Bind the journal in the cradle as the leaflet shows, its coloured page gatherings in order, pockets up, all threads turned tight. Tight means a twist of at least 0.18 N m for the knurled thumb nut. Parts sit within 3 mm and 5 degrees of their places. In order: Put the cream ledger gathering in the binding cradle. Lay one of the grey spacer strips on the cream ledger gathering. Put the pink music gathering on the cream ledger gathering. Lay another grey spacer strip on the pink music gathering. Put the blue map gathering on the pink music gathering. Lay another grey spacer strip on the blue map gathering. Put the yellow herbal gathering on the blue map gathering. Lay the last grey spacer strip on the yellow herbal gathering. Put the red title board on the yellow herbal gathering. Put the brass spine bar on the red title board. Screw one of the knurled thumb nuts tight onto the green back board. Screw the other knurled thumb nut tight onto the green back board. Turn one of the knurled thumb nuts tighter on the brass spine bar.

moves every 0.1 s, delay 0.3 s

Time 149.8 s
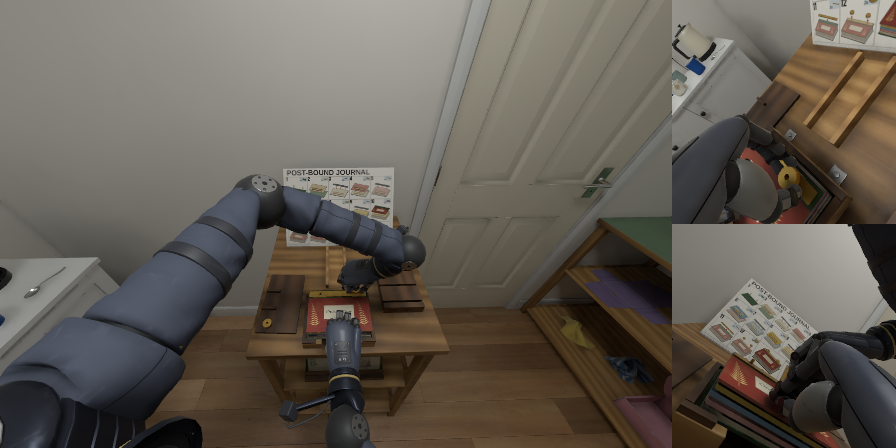C539 R502637323498569572498427569000t514547621i522552626m504551625r488551621l472553609e549635205 L517633347500600500594500466017t515470624i524439626m505438625r490457556l478458551e470552334

Rt502497501i499496498m500498499
Rt501496501i499497499 L500501500
hold
Rt501496501i500498499
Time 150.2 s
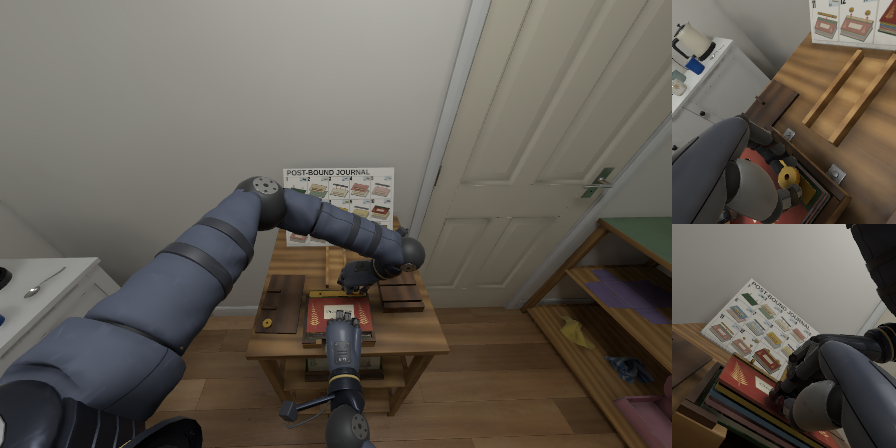C539 R502637323498569573498427569000t513548622i522552626m504551625r488551622l472553609e549635205 L517634347499600500594501466017t516470624i524439626m505438625r490457556l478458551e470553334

hold
Rt501496501m500499500
Rt500495501
Ri500499500 L500500500499501500500t502479493i498513495m501510496
Rt500498500i500498499m500498499 L500500500499511500500t502474490i497515494m500513494
L500500500500525499500t502473490i497516494e494488501
Ri500497499 L501500500500539499500
Rt500498501i499495499m501497499r500496500l500496500 L500500500500550500500i498515495
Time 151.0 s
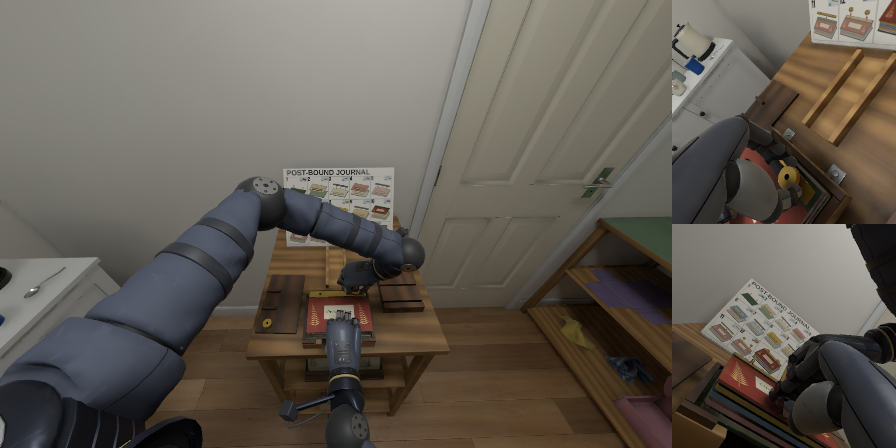C539 R502637323498569572498428569000t513547620i522551626m503551626r488551622l472553609e549635205 L517634347499600500594500466017t516470624i524439626m506438625r490457556l478458551e470553334

Rt501498501 L500500500500555500500e473479502
Ri498494498 L499500500500556500500
Rt501499502i499497499r500502500l501503500 L499500500500556500500e455492501
Rt501500502i499497499 L499500500500556499500e442505500
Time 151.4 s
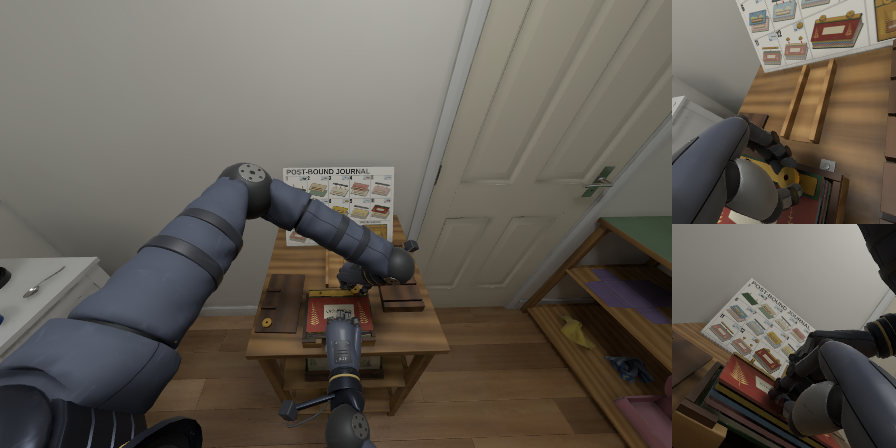C539 R502636323498569572498428569000t514547620i523552626m503551626r488550622l472552609e549635205 L517633347500600500562500421016t516470624i523440625m506438625r490457556l478458551e464547335

Rr500503500 L499500500500557499500
L499500501500556499500t500473489
Rt502500501i498495498 L499500501500553500500
Rt502499501 L499501501500550500500e493473493
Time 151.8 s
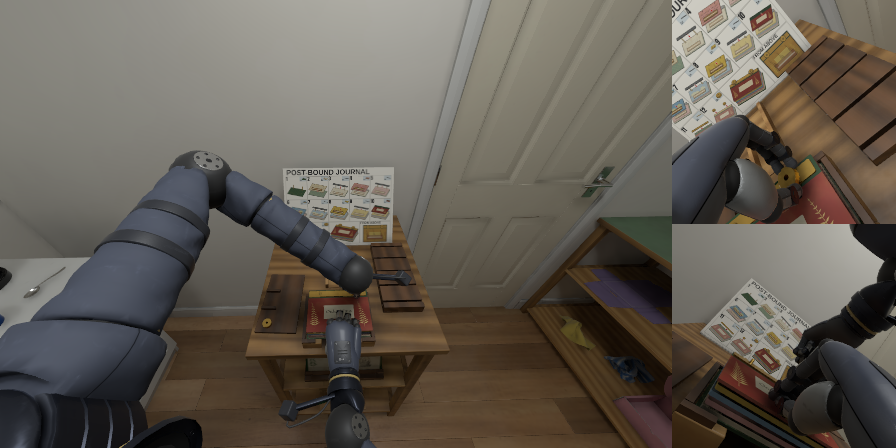C539 R502637323498569572498428569000t514547621i523551626m504551626r488549622l473552609e549635205 L517634347499600500481500402016t517470624i524440625m506438625r490457556l478458551e445544335

L499500501500540499500
L499499502500523499500
L499500503499512500500t500474490i497514494m500514494e511487498
L499500503500509500500t499477492i498513495m500513495
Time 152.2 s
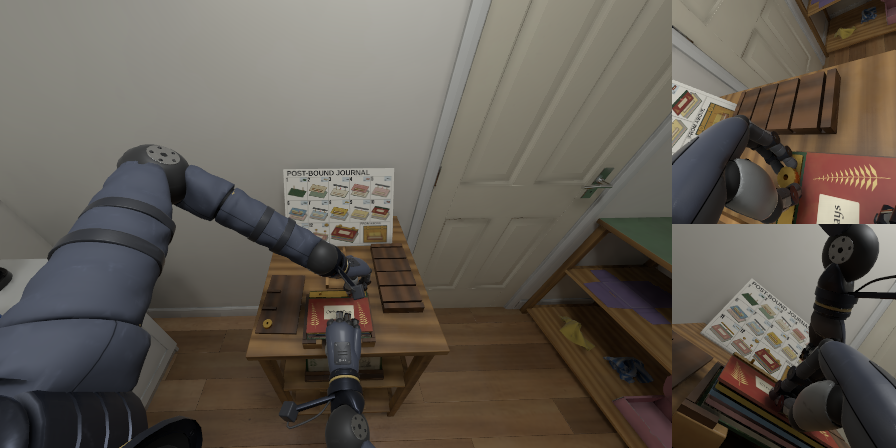C539 R503637323498569572498427569000t513548621i522552626m504552626r488551622l473553609e549635205 L518635346499600500415499447016t516469624i524440626m505437625r490457556l478458551e434537332

L499500502500508500500t499475491e506494499
L499500502500508500500t500474490i498514494m500514494e502498500
Rt502497502i499496499m501498499 L500500503500507500500e498503501
Rt501496501i500497499m500498499 L500500503500508500500e492507501
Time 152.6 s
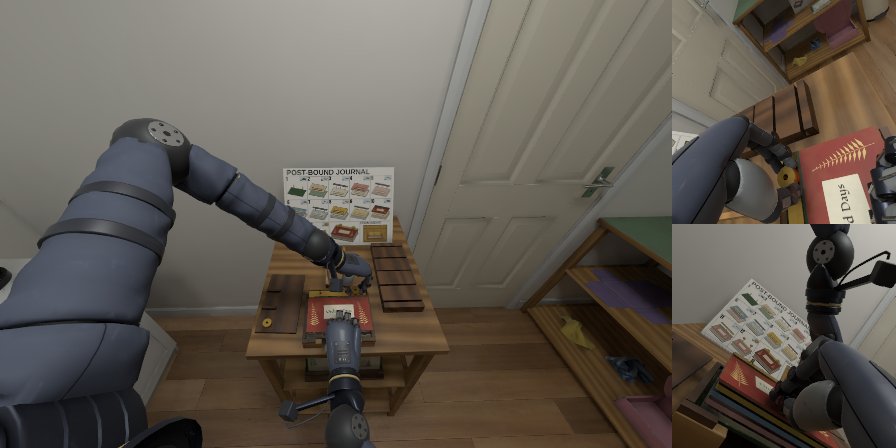C539 R502637323498569573498427569000t513548622i522552626m504552626r488551622l473553609e549635205 L517634346500600500404500471016t516469624i523440625m506437625r490457556l478458551e439529331

Rt501495501 L501500501500509500500
Ri500497499 L501500501500509500500
Rt501495501 L500500501500508500500
L500500502500508500500
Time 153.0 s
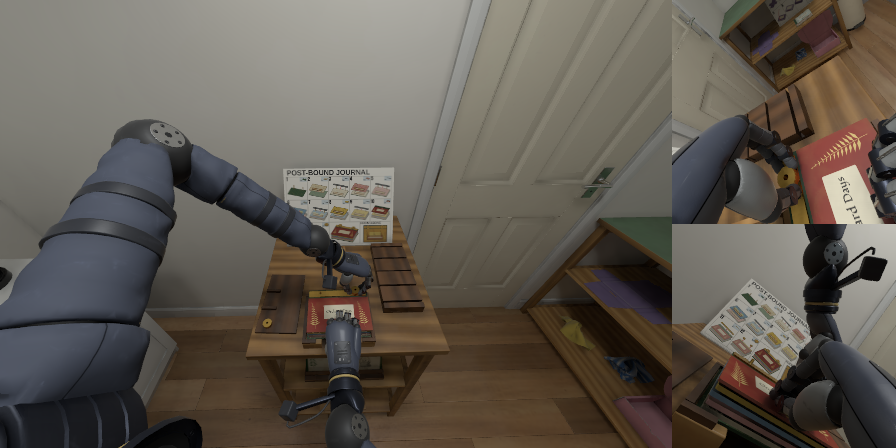C539 R502637323498569573498427569000t513548622i522552626m504552626r488551622l473553609e549635205 L517634347500600500402500482016t515470624i524441625m506437625r490457556l478458551e438531332

L500500502500509500500
Rt500495501i500499500 L500500502500511500500
Rt500498500i500497499 L500500502500520500500
Ri500498499 L500499502500530500500e500531502
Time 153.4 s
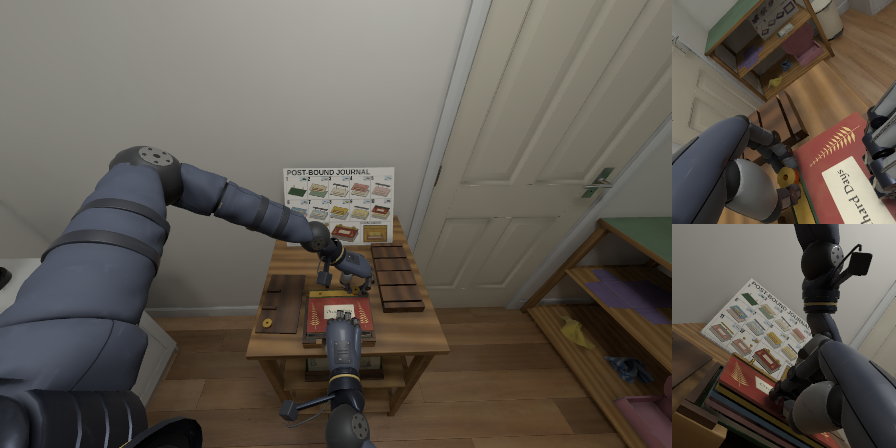C539 R503637323498569572498427569000t513547621i522551626m503551626r488551622l473553609e549635205 L517634346500600500400500495016t515470624i524441625m506437625r490457556l478458551e430541332

Ri500497499m501497499r500498500l500499500 L500499502500536500500
Rt501498501i499496499r500496500l500496500 L500500502500544500500e523524506
Rt501499501i499495498 L500500502500552500500
L501500502500556500500e549512508
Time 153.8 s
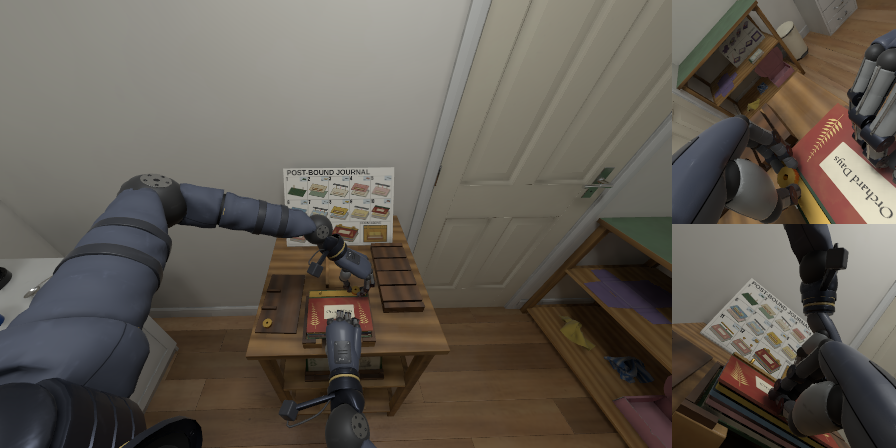C539 R503637323498569572498428569000t513547620i523551626m503551626r488551622l473553609e549635205 L517634346500600500403500525016t515470624i524441625m506437625r490457556l478458551e427552332

Ri498495498m500496498 L501500502500557500500
Rt501500501i498498499m500498498r500504500l500504500 L501500501500557500500e557503503
Rt502500501 L501500501500557501500
Ri499497499l500503500 L502500501501557501500
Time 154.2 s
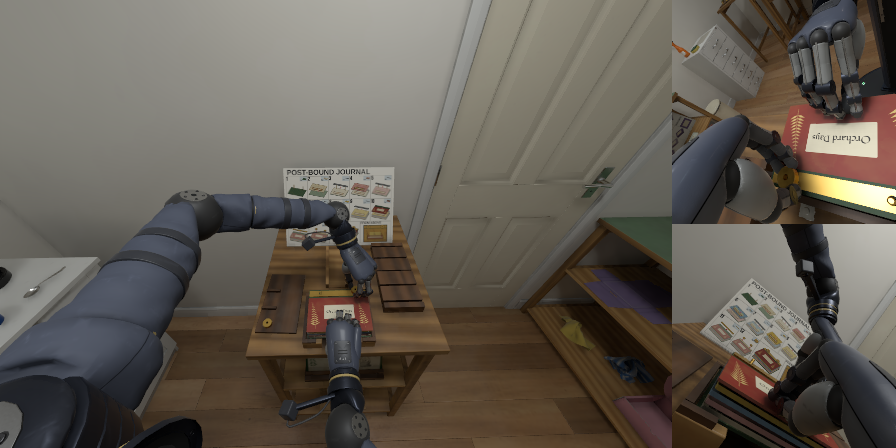C539 R503637323498569572498427569000t513547620i523550625m504551626r488547622l472549609e549635205 L517634347501600500445500584016t515470624i524441625m506437625r490457556l478458551e441561335

Rt503501501 L502500500501557501500e542495495
Ri499496498 L502500500500557501500
L502499500500555502500e524489494
Re502499501 L501499500501536501500
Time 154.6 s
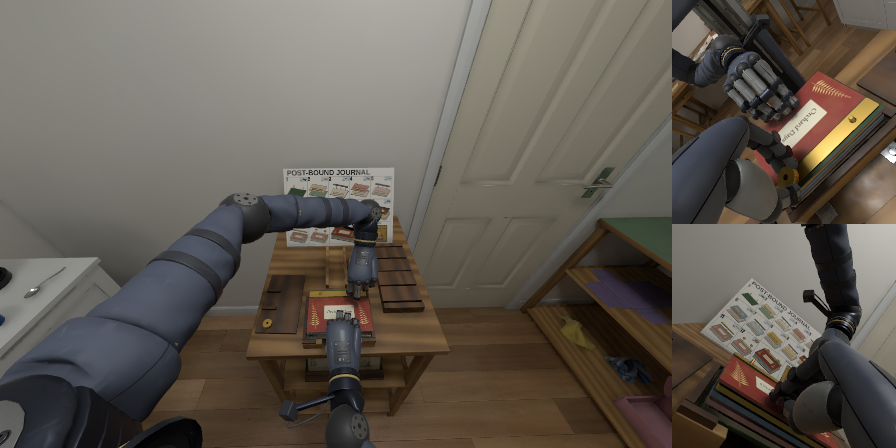C539 R502637323498569572498428569000t513547621i522550626m503552626r488551622l472553609e549635205 L517635347502600500528500596016t515470624i524441625m506437625r490457556l478458551e462562335

L501500500501514501500
hold
hold
L501499499500498501500t500478492i497510496m500512495
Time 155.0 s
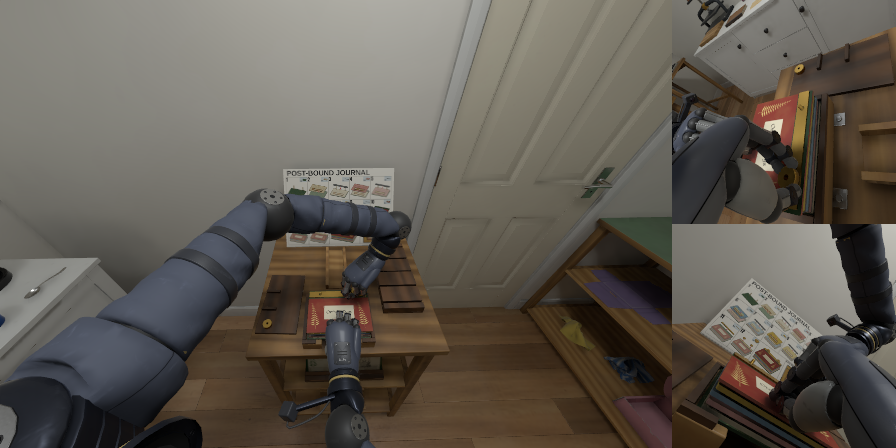C539 R502638323498569572498428569000t513548621i522551626m503552626r488551622l472553609e549635205 L517635347501600499585500553016t515470624i524441625m506437625r490457556l478458551e472559333

L501500499500496500500t500492498i499504499m500505498
L501500499501491500500t500501500i500499500m500499500
L501499499501484500500t500502500i500498500m500498500
L501499500500467500500t500503500i500497500m500497500e490505502
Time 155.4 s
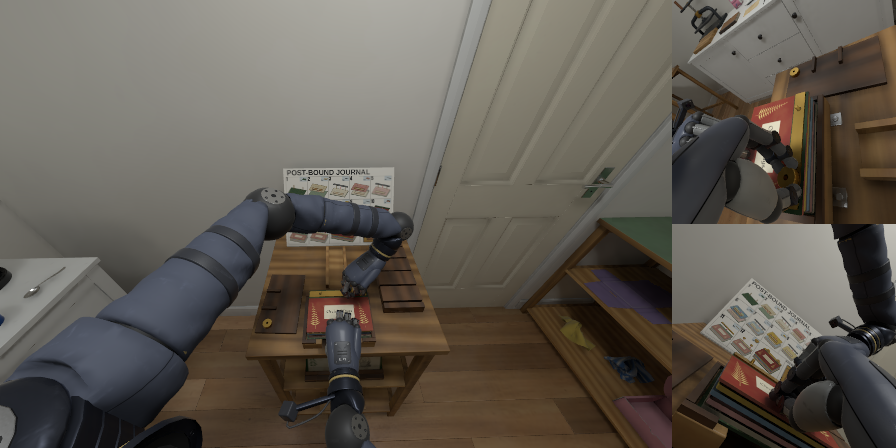C539 R502637323498569572498428569000t513548621i522551626m503552626r488551622l472553609e550635205 L517634347500600499585500552016t515470624i524441625m506437625r490457556l478458551e473558333

L501499500500451500500t500503500i500497500m500496500
L500499501500444500500t500503500i500494500r500501502l500501501e468504505
L499499501500443500500i499494500r500502506l501502505
L499499501500443500500i499496500r500501504l501502504e450500503
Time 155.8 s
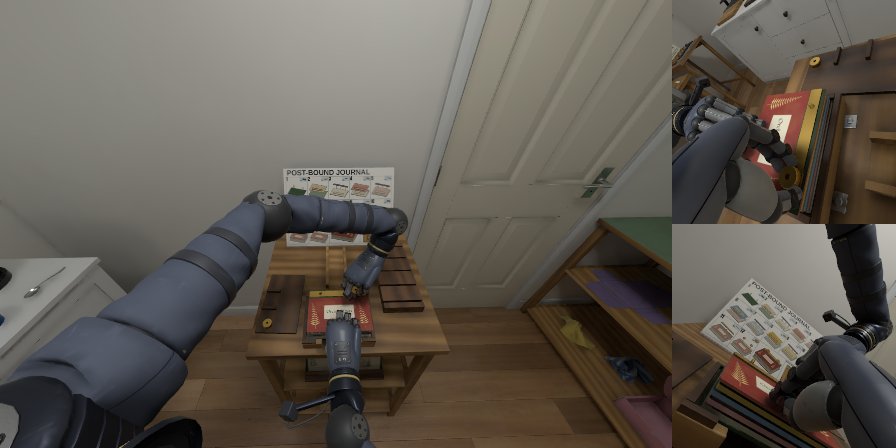C539 R502637323498569572498428569000t513548621i522551626m503552626r488551622l472553609e549635205 L517634347500600500567500574022t515473624i525437625m506435625r490457556l478458551e470560334

L499500500500443500500i499499500r500501503l501502506
L499500500500442499500r500502504e445495498
L499500500500443499500l500500504
L499500500500445499500l500500502e453486492
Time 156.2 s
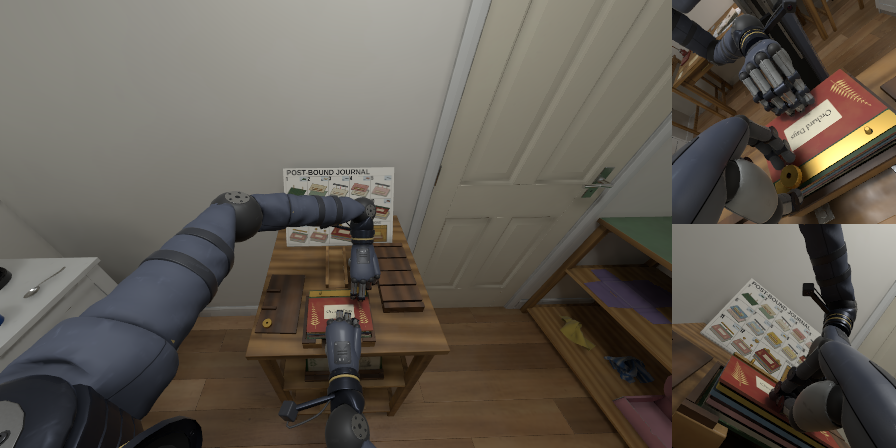C539 R502637323498569572498428569000t513548621i522551626m503552626r488551622l472553609e549635205 L517634347500600501487499599029t515475624i524431625m506431626r490459560l478460554e454561336

L499500500500448499500r500500502
L500499500500459499500
L501500499500472499500r500499501e492478497
L501501500500478500500r500499501
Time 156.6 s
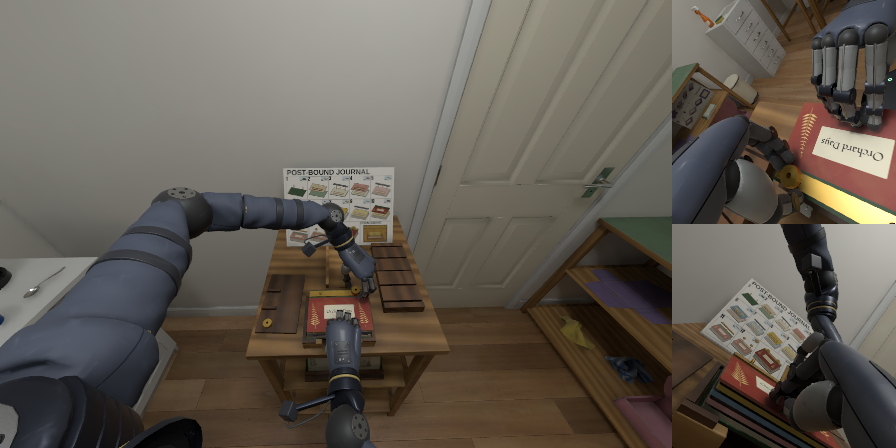C539 R503637323498569572498428569000t513548621i522551626m503552626r488551622l472553609e550635205 L517633347500600500416500554029t515475624i524431625m506431626r490461564l478461559e432557334

L500500500500480501500
L500500500500480501500
L500501501501481500500
L500500501500485500500e529462498
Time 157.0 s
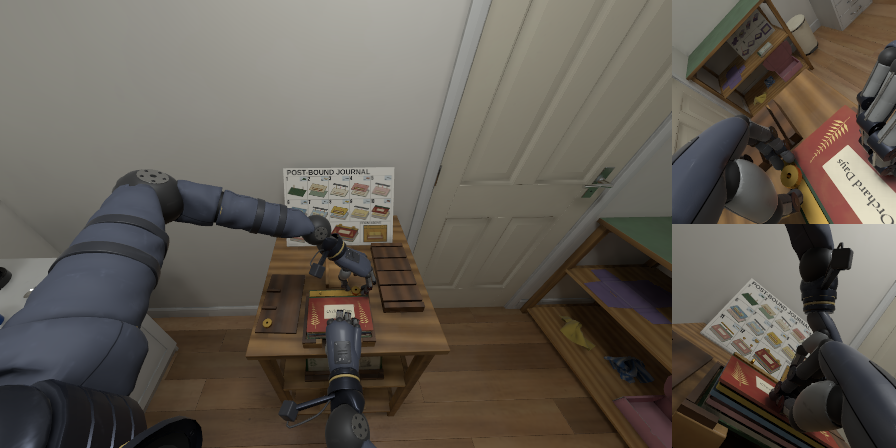C539 R503637323498569572498428569000t513548621i522551626m503552626r488551622l472553609e549635205 L517633347500600500400500507029t515475624i524431625m506431626r490460566l478461559e427548332

L500500498499489500500
L500501498499490500500
L500500501500490500500
L499500503500490500500e478525500
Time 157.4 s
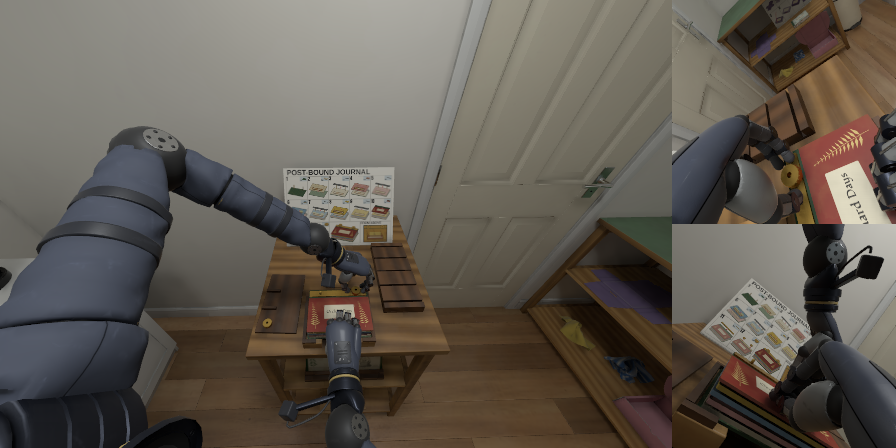C539 R502637323498569572498427569000t513548621i522551626m503552626r488551622l472553609e549635205 L517633347500600501402500481029t515475624i524431625m506431626r490460566l478461559e436531332

L500500501500491500500
L501500501500491500500
L501500501500490500500
L500500500500490500500
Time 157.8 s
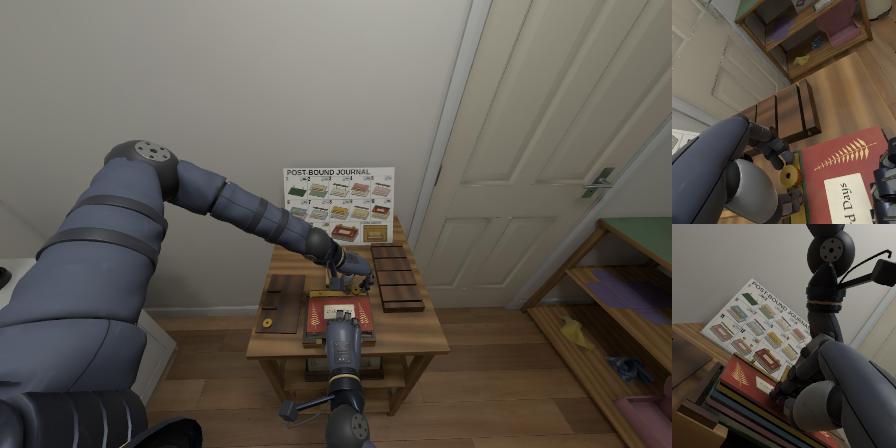C539 R503637323498569572498428569000t513548621i522551626m503552626r488551622l472553609e550635205 L517633347500600500406500467029t515475624i524431625m506431626r490460566l478461559e430539332

L500500500500491500500
L500500501500491500500
L500501500500489500500
L500501500500474501500
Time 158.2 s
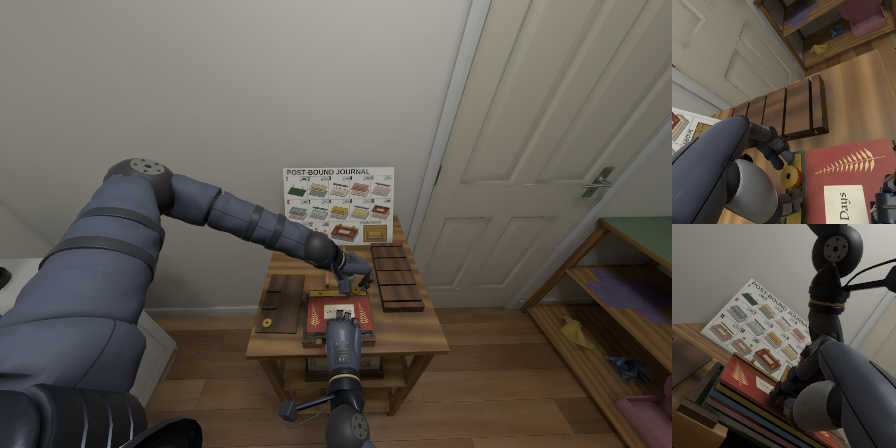C539 R502637323498569572498428569000t513548621i522551626m503552626r488551622l472553609e549635205 L517633347500600500412500453029t515475624i524431625m506431626r490460566l478461559e426545332

Re500499500 L501500501500456501500e516521506
L502500500500446500500e532519509
L502500500501443500500
L501501500501443501500e547516508
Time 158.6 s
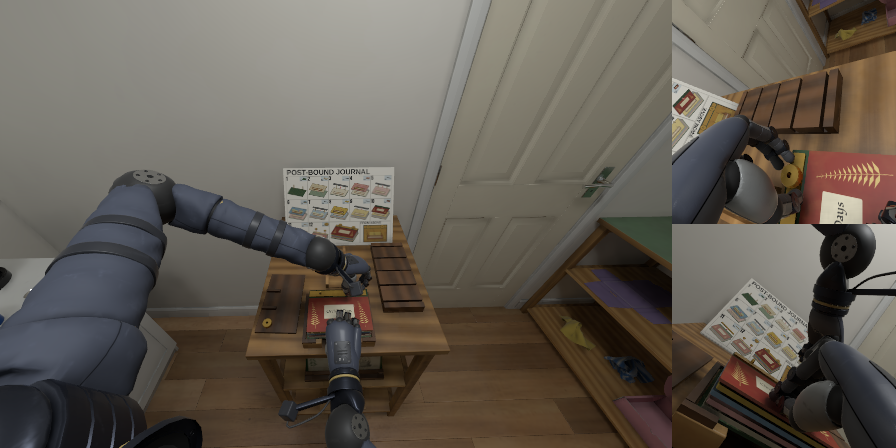C539 R503637323498569572498428569000t513548621i522551626m503552626r488551622l472553609e549635205 L517633347499600500426499433029t515475624i524431625m506431626r490460566l478461559e426551332

L501501500500442501500e553511505
L501501500500442501500e550513501
L501501500500443501500e545514498
L500502500499443501500e544497497
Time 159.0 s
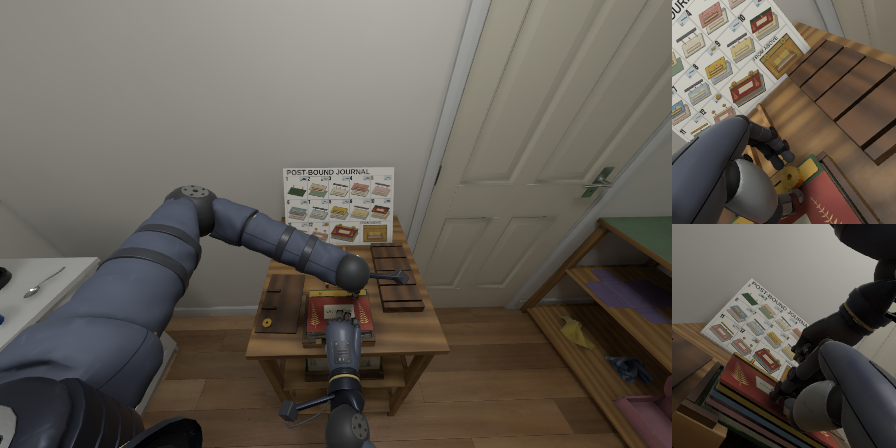C539 R502637323498569572498428569000t513548621i522551626m503552626r488551622l472553609e549635205 L517633347500600500501500400029t515475624i524431625m506431626r490460566l478461559e442559335

L500502500499444501500e539485497
Re500502501 L501500501500462501500
L501500500500485501500
hold
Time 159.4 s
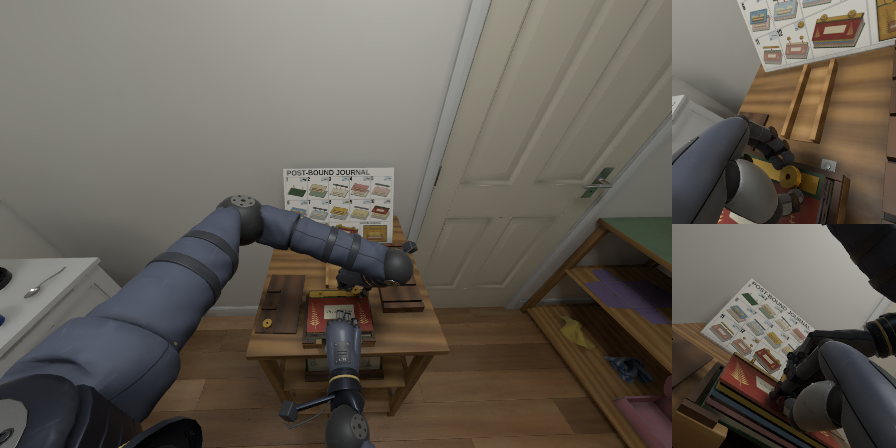C539 R502638323498569572498428569000t513548621i522551626m503552626r488551622l472553609e549635205 L517635347500600499577500437030t515475624i524431625m506431626r490460566l478461559e461562335

hold
L500500500500502499500t500498500i500502500m500503500
L500500500500503499500t500496500i500505500m500506500
L500500500500503500500t500496500
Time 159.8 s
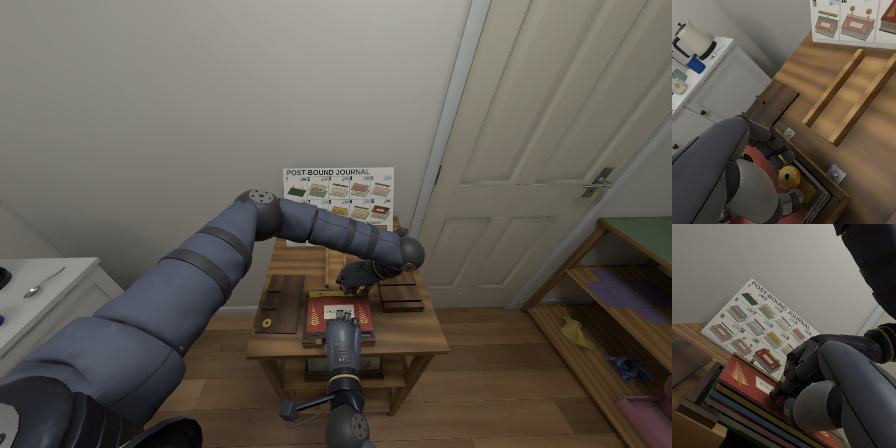C539 R502637323498569572498428569000t513548621i522551626m503552626r488551622l472553609e549635205 L517634347499600500594501467030t515475624i524431625m506431626r490460566l478461559e468560334

L500500501500505500500t500496500i500505500m500506500
L501500501500514500500t500501500i500505500m500506500
L500500501500524500500i500505500m500501499
L500500501500538500500t500494499i500503499m500504498
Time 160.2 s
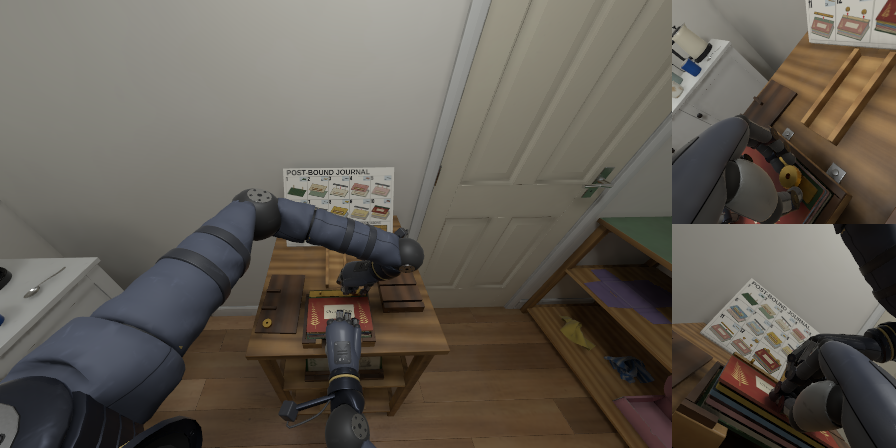C539 R502637323498569572498428569000t513548621i522551626m503552626r488551622l472553609e549635205 L517634347500600500593500464022t515473624i524435625m506436626r490460566l478461559e467559335

L501501500500550500500t501482495i499506497m500508496r500500497l501499498e477481503
L500500500500555500500t502473491i498510496m499512495
L500500500500556500500t502472490i498512496m499514494r500500497l501499497e463480501
L499500500500556500500i498512496r500500497
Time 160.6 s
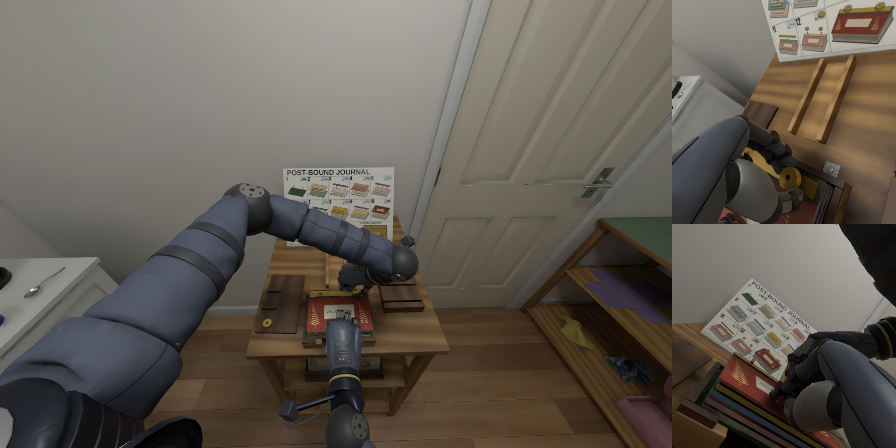C539 R503637323498569572498427569000t513548621i522551626m503552626r488551622l472553609e549635205 L517634347500600500574500432021t515473624i524438626m506438626r490460566l478461559e463556335

L499500500500556500500i498513496l500500498e455484496
L499500501499556499500r500500497l500500498
L499500501499555499500i497513495r500500497l500500498e462483491
L499500500500552500500
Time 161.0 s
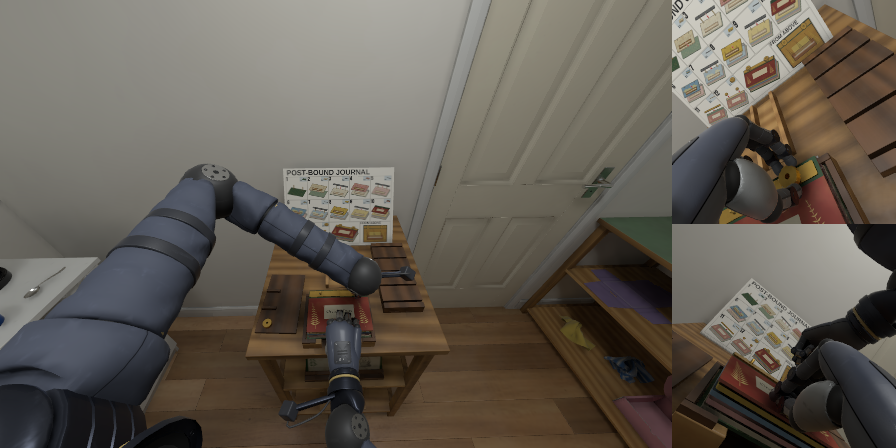C539 R502637323498569572498427569000t513548621i522551626m503552626r488551622l472553609e549635205 L517634347499600500498500400016t516470624i524438625m505439625r490460563l479460556e447548336

L500501500500549500500r500499497l500499498e502468494
L500501501499536499500
L499500501499520499500
L499500501499511500500t499478492i499512496m501512495r500499499l500499498e510489499
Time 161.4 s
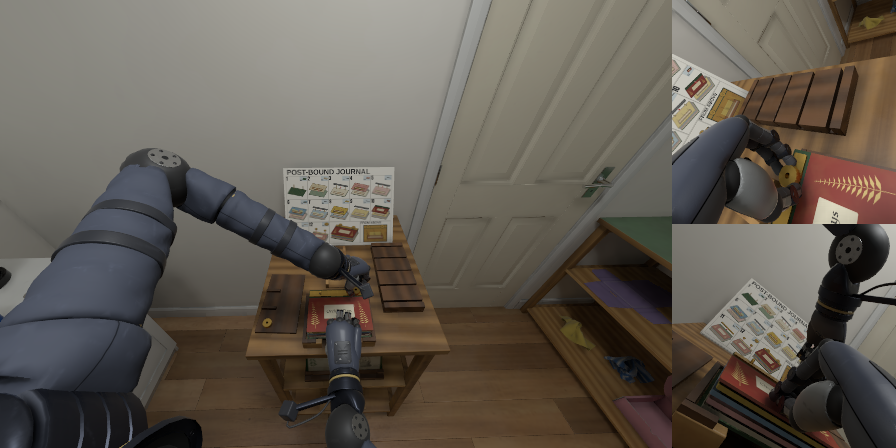C539 R503637323498569572498428569000t513548621i522551626m503552626r488551622l472553609e550635205 L517634347499600501424500435016t516469624i524437625m505438626r490460559l479460554e433540333

L499500501500508500500t499481493i499511496m501511495r500499499e506496500
L499501500500507500500t499479492i498512496m500513494e504498500
L500500500500507501500t500476491i497513496m499514494r500499499e502500500
L500500502500507501500t501475490i497514495m499516493e499505501
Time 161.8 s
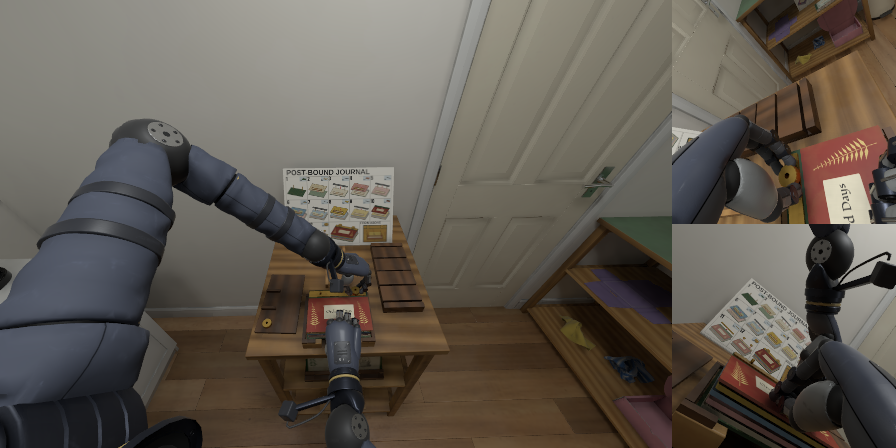C539 R502637323498569572498428569000t513548621i522551626m503552626r488551622l472553609e549635205 L517634347500600500405500469016t516469624i523438625m505438626r490459557l478459552e438530331

L500500502500508500500r499499499e492509501
L500500501500509500500t500477491i498513495m501513494e485517502
L500500500499509500500t500474490i498514495m501514494
L500500501499509500500t499478492i499512496m501512495
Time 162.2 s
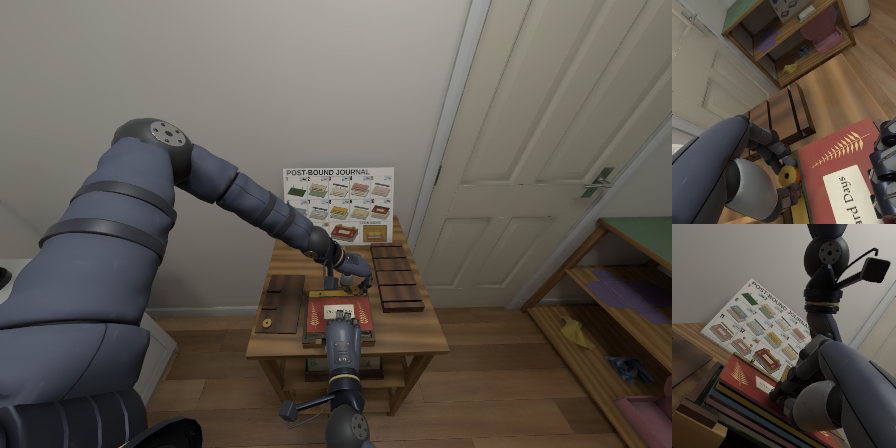C539 R502637323498569572498427569000t513548621i522551626m503552626r488551622l472553609e549635205 L517634347500600501402500480016t515469624i523438625m505438626r490458556l478458551e438530332

L499500501500509500500t499482494i499509497m500510496
L499500500501508500500
L500500500500512500500t499480493i498510497m499512495
L500500501500523500500t500477491i498511496m499513494
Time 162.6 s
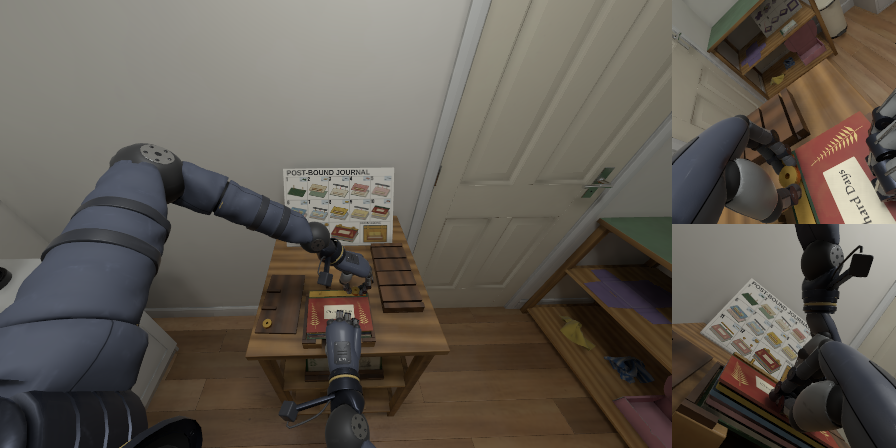C539 R503637323498569572498428569000t513548621i522551626m503552626r488551622l472553609e549635205 L517634347500600500400500493017t515470624i524438625m507438626r489457556l478458551e431540332

L499500501500532500500t500481494i498509497m499511495e501531502
L500500501500537500500t500482494
L501500501500546500500t500479493i498510497m499513495e528521507
L500500501500553500500t501476491i498512496m499513494
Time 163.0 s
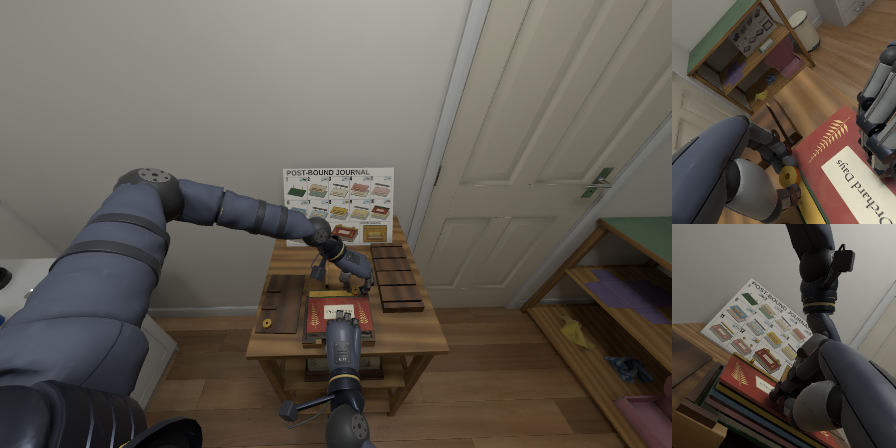C539 R502637323498569572498427569000t513548621i522550626m503552626r488551622l472553609e549635205 L517635347500600501401500515017t515470624i524438625m507438626r489457556l478458551e426551332

L501500501500556500500t501474490i497513495m499515493e549512507
L501500501500557500500i497513495m500515493e555505505
L501500501501557501500
L501500501501557501500e554498498
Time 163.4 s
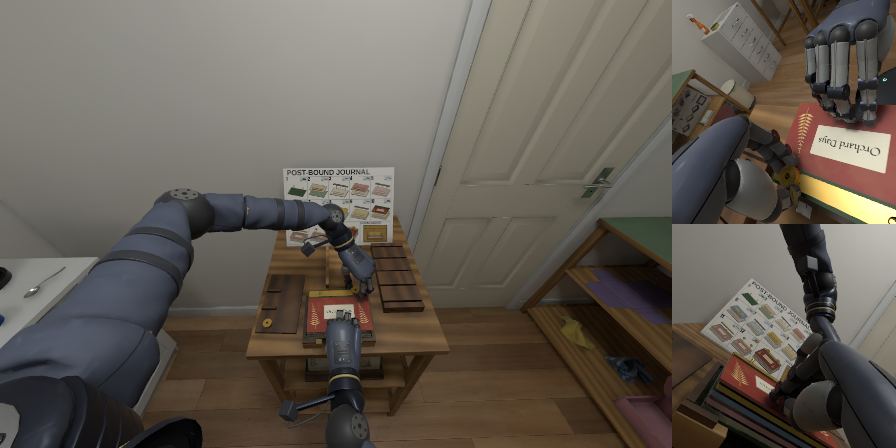C539 R503637323498569572498427569000t513548621i522550626m503552626r488551622l472553609e549635205 L517634347501600500432500574017t515470624i524438625m506438626r489457556l478458551e437560335

L501500501501557501500
L501500501501557501500e540493494
L501500501501557501500
L501500501501552501500e520489495
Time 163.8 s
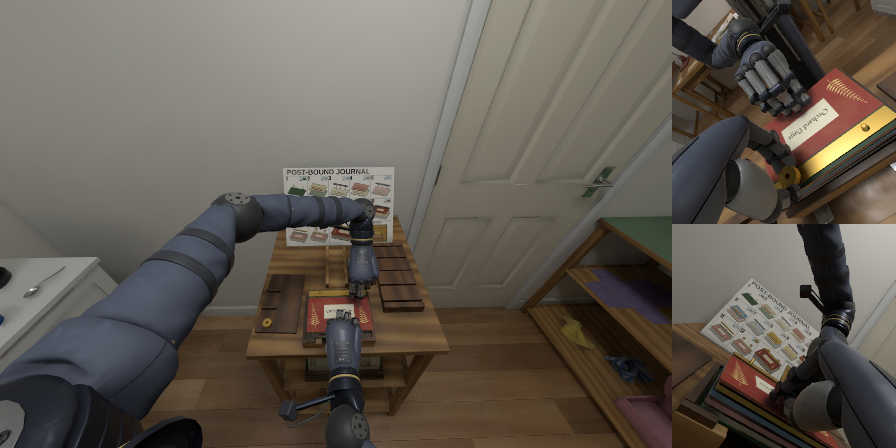C539 R502637323498569572498428569000t513548621i522550626m503552626r488551622l472553609e549635205 L517634347501600499511501599017t515470624i523439625m507438626r489457556l478458551e459562335

Re501500501 L501500500501531501500
hold
L500500501501502500500t501477492i498510497m499512495
Rm501496498l500498500 L500500501t501475490i498512496m499513494
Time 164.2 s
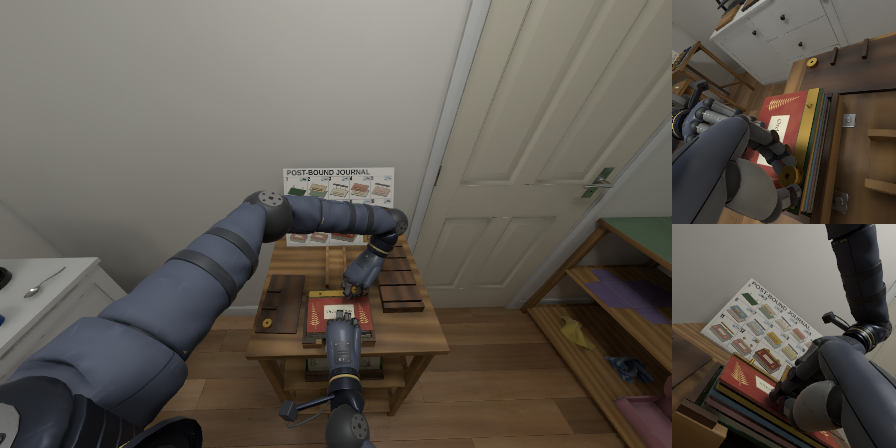C539 R502638323498569572498428569000t513548621i522550626m503552626r488551622l472553609e549635205 L517635347501600498581501559017t515470624i524439625m507438626r489457556l478458551e472560333

Rl500500499 L500500501501500500500t500484495i499507498m499508497
L500500501501498500500t500495499i500502499m500503499
Rl500501500 L500500501501496500500t500501500i500499500m501499500
L500500500500491500500t500502500i500498500m501498500
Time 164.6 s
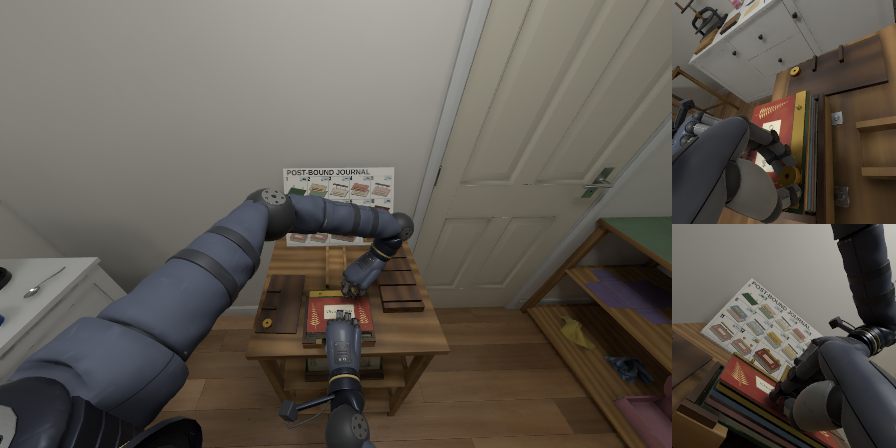C539 R503637323498569572498428569000t513548621i522550626m503552626r488551622l472552609e550635205 L517634347500600499586500551017t515470624i523438625m506438626r489457556l478458551e473559333

L500500500500482500500t500503500i500497500m501497500e497501501
L500499501500465500500t500504500i500496500m500495500r500500501
L500497501500450500500t500504500i500495500r500501502l500501501
L499498501500444500500t500502500i500497500m499497499r500502506l501502505e468505506
